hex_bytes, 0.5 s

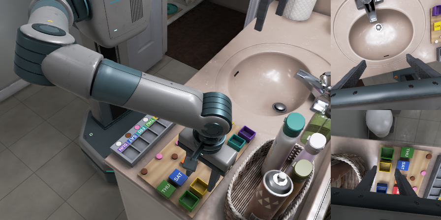R 90 655 350, 0 100 1, -76 -1 65, 57. L 354 483 859, 0 100 0, -70 0 -71, 128. Camera 726, 0 74 67, 100 0 0

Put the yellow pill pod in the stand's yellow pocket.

8087FD8458008008008E17FF8017FC800800800000
